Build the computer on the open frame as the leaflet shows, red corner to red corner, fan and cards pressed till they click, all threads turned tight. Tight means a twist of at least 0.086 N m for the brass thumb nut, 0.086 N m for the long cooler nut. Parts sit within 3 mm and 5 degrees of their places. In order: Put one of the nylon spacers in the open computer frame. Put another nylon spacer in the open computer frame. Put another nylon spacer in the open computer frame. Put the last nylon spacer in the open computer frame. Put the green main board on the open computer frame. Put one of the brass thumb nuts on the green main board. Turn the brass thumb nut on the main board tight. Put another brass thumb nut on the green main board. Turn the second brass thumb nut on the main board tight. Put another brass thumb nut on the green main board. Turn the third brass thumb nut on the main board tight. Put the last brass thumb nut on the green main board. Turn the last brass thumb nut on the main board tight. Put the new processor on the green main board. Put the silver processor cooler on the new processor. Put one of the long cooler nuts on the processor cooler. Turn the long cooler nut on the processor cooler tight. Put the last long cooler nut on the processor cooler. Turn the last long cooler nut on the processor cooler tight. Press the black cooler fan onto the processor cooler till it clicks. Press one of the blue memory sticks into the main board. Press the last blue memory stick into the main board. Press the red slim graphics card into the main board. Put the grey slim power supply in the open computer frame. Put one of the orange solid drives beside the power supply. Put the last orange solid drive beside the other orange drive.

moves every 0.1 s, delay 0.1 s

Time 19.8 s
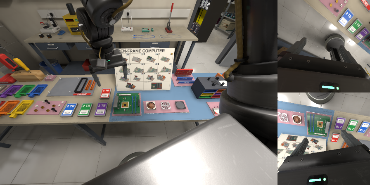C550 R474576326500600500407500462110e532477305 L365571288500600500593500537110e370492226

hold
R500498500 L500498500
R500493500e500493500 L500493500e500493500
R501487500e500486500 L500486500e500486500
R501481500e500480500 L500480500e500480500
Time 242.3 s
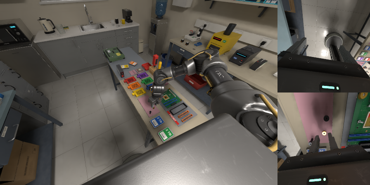C550 R535668349500600500581500559029e586566348 L365572288500600500593500537110e369493226

R501508500
R502511499
R502513499
R501513500
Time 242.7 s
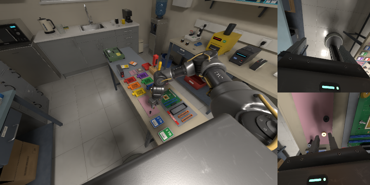C550 R535671349500600500581500559029e586568348 L365572288500600500593500537110e369493226

R500510500
R500505500
R500502500
hold
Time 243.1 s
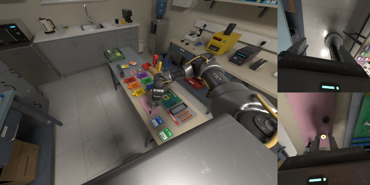C550 R535675349500600500581500559029e585571348 L365572288500600500593500537110e369493226

hold
R500500500500500500481
hold
hold
hold
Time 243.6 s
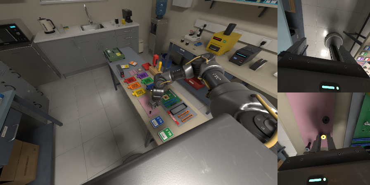C550 R535675349500600500581500559014e585571348 L365572288500600500593500537110e369493226

hold
R500500499500500500496
R500500499500500500505
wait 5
R502483500500499500500e505487501
R504467500500497500500e510476501
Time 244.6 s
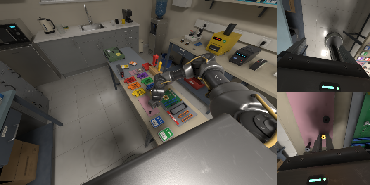C550 R536675349500600500580500559014e585571348 L365572288500600500593500537110e369493226

R510466500500492500500e515475499
R518476500500486500500e520480496
R529488500499478500500
R537496500499471500500
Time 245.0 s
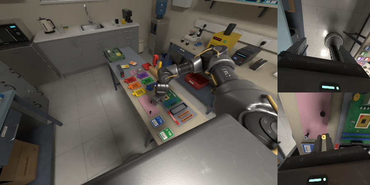C550 R541662349500600500570500571014e592561347 L365572288500600500593500537110e369493226

R541501501500468500500
R541504500500468500500
R534508500500473500500
R525512500500480500500
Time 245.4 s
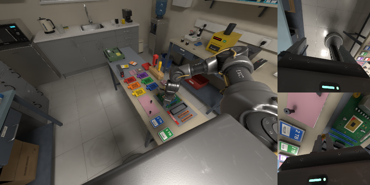C550 R558663349500600500531500595014e606559340 L365572288500600500593500537110e369493226

R515512500500488499500
R507509500500494500500
R503504500500497500500
hold
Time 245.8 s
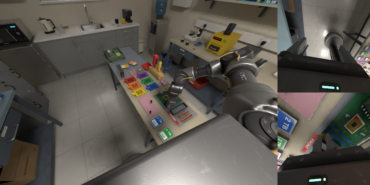C550 R564667349500600500516500599014e611561337 L365572288500600500593500537110e369493226

hold
R500500500
hold
hold
hold
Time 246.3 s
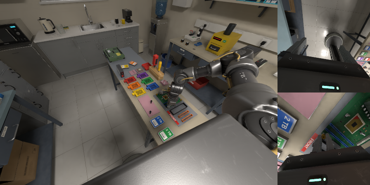C550 R564667349500600500515500599014e611561337 L365572288500600500593500537110e369493226

hold
hold
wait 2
R500501500
R500503500
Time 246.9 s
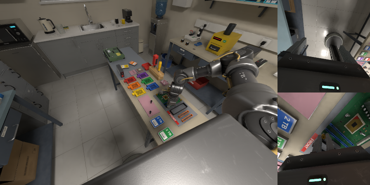C550 R564667349500600500515500599014e611561337 L365572288500600500593500537110e369493226

R500504500
R500504500
R500504500
R500500500
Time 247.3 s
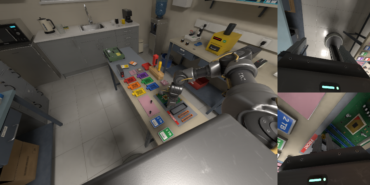C550 R564669349500600500515500599014e611562338 L365572288500600500593500537110e369493226

hold
hold
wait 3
R500501500
R500502501
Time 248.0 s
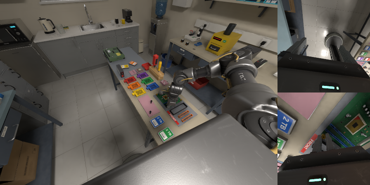C550 R564669349500600500515500599014e611562338 L365572288500600500593500537110e369493226

hold
hold
R499502501
R499502500
hold
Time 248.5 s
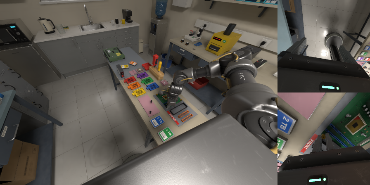C550 R564669349500600499515501599014e611562338 L365572288500600500593500537110e369493226

hold
hold
R500502499
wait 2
R501501500
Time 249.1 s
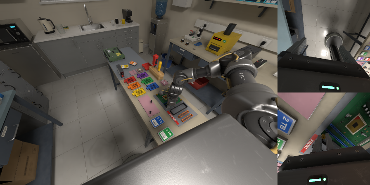C550 R564669349500600500515500599014e611562338 L365572288500600500593500537110e369493226

hold
hold
R500500501
hold
hold
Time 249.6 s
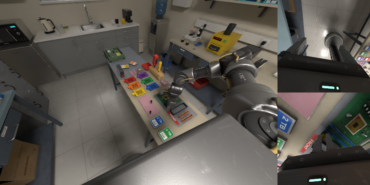C550 R564669349500600499515501599014e611562337 L365572288500600500593500537110e369493226

R499500501
hold
R499500501
hold
hold
R499500500
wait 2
R500501500
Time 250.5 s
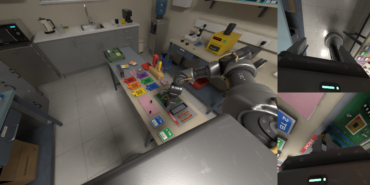C550 R564669349500600499515500599014e611562338 L365572288500600500593500537110e369493226

R500502500
R500504500
R500505500
R500504500
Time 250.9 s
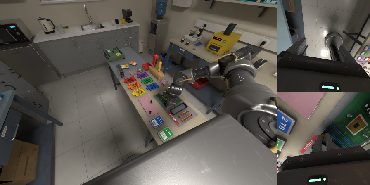C550 R564670349500600500515500599014e611563338 L365572288500600500593500537110e369493226

hold
R500500500
hold
hold
hold
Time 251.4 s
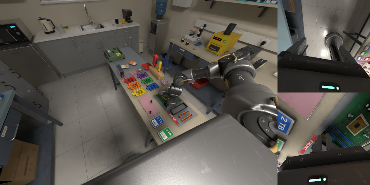C550 R564671349500600500515500599014e611563338 L365572288500600500593500537110e369493226

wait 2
R500500500501522500500
R500500500501543500500
R500500500500552500500
R500500500500553500500
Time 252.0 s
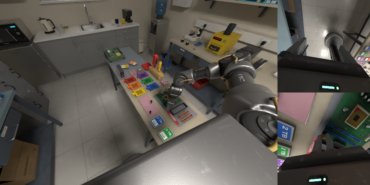C550 R564671349500600500544500590014e612564337 L365572288500600500593500537110e369493226

R500500500500553500500e501502499
R500500500500553500500
R500500500500553500500
R500500500500553500500
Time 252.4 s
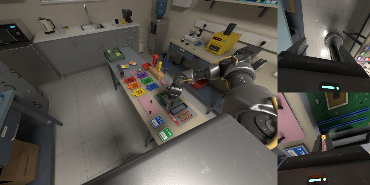C550 R564671349500600500595500533014e612566336 L365572288500600500593500537110e369493226

R500500499500553500500
R500500499500553500500e501502499
R500500499500552500500
R500500499500552500500
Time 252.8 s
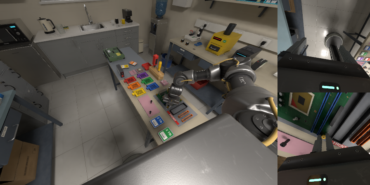C550 R564671349500600500590500456014e613568335 L365572288500600500593500537110e369493226

R500500499500552500500
R500500499500552500500e501502499
R500500499500553500500
R500500499500553500500
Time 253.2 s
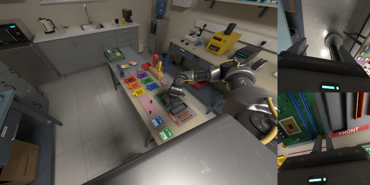C550 R564671349500600500534500406014e614569334 L365572288500600500593500537110e369493226

R500500499500553500500
R499500499500553500500
R499500499500552500500e500501500
R499500499500552500500
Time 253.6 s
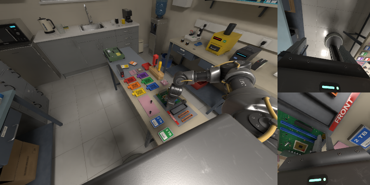C550 R564671349500600500457500410014e615571333 L365572288500600500593500537110e369493226

R499499499500553500500
R499499499500552501500
R499499499500552501500
R499499499500549500500e500501500
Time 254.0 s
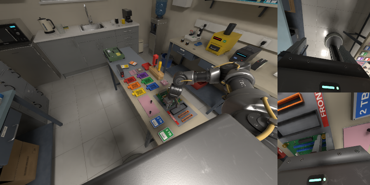C550 R564671349500600500406500466014e615572333 L365572288500600500593500537110e369493226

R499499500500531500500
R499499500500512500500
hold
hold
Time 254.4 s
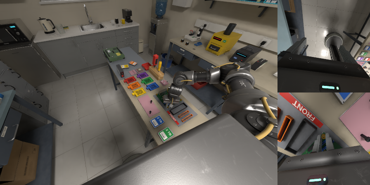C550 R564671349500600500401500512014e615573333 L365572288500600500593500537110e369493226

R499500499500477500510
R500500499500454500506
R500500499499445500500
R500500500499445500500e498494503
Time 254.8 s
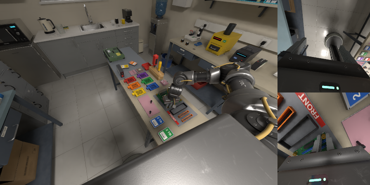C550 R564671349500600500402500480022e615573333 L365572288500600500593500537110e369493226

R500500500500444500500
R500500500500444500500
R501500500500444500500
R501499500500445500500e499494502
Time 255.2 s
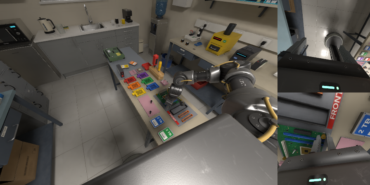C550 R564671349500600500449500414020e614571334 L365572288500600500593500537110e369493226

R500499500500444500500
R499500500500445500500
R500501499500444500500
R501500500500445500500
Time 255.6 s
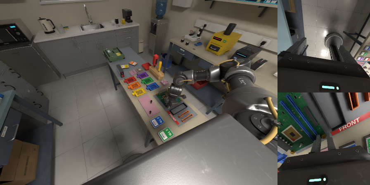C550 R564671349500600500528500404020e614569335 L365572288500600500593500537110e369493226

R501500500500444500500e499494502
R500500500500444500500
R499499500500444500500
R500499500500444500500
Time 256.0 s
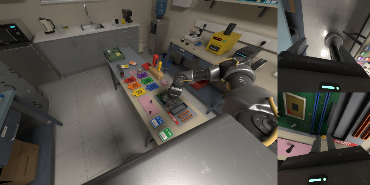C550 R564671349500600500589500455020e613568335 L365572288500600500593500537110e369493226

R500500500500445500500e497494503
R500500500500444500500
R500500500500444501500
R500500500500444500500
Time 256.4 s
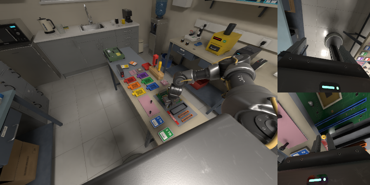C550 R564671349500600500594500535020e612566336 L365572288500600500593500537110e369493226

R500500500500445500500e496495503
R500500500500444500500
R500500500500443500500
R500500499500443500500
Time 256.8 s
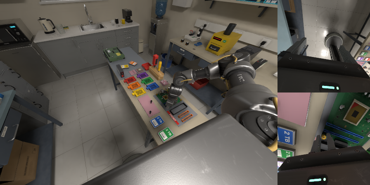C550 R564671349500600500538500592020e611564337 L365572288500600500593500537110e369493226

R500499500500444500500e498495502
R500499500500445500500e500499500
R500500500500445500500
R500500500500451500490
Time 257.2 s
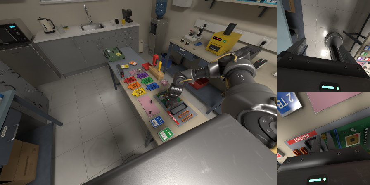C550 R564671349500600500458500591020e611563338 L365572288500600500593500537110e369493226

R500500500500490500500
R500500499499532500500
R500500500500553500500
R500500500500556500495
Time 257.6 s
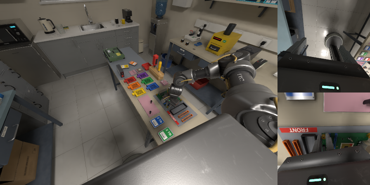C550 R564671349500600500443500582014e611564337 L365572288500600500593500537110e369493226

R500500500500557500495e503503498
R500500500500556500500
R500500500500556500500
R500500500500556500500
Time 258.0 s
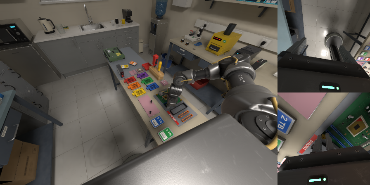C550 R564671349500600500522500598014e612566336 L365572288500600500593500537110e369493226

R500500499500556500500e501502499
R500500499500557500500
R500500499500556500500
R500500499500557500500
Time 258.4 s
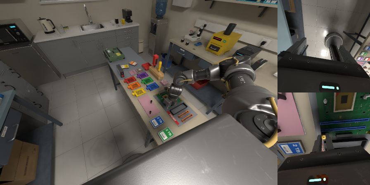C550 R564671349500600500587500550014e613567335 L365572288500600500593500537110e369493226

R500500499500556500500
R500500499500556500500e501502499
R500500499500556500500
R500500499500556500500
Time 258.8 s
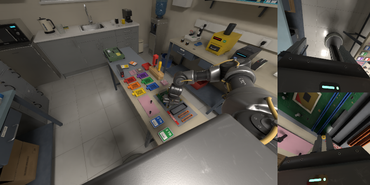C550 R564671349500600500595500469014e614569334 L365572288500600500593500537110e369493226

R499500499500557500500
R499500499500556500500
R499500499500556500500e501503499
R499500499500556500500
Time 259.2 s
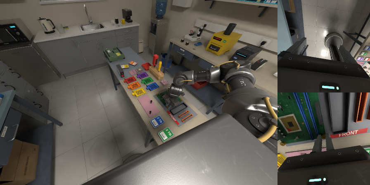C550 R564671349500600500540500409014e614571334 L365572288500600500593500537110e369493226

R499500499500556500500
R499500500500555501500e500502499
R499500500500556501500
R499500500500556500500
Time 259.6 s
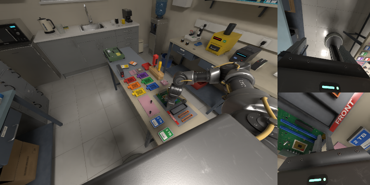C550 R564671349500600500460500408014e615572333 L365572288500600500593500537110e369493226

R499500500500557500500
R499500500500556500500
R499500500500557500500e501502499
R500500500501553500500
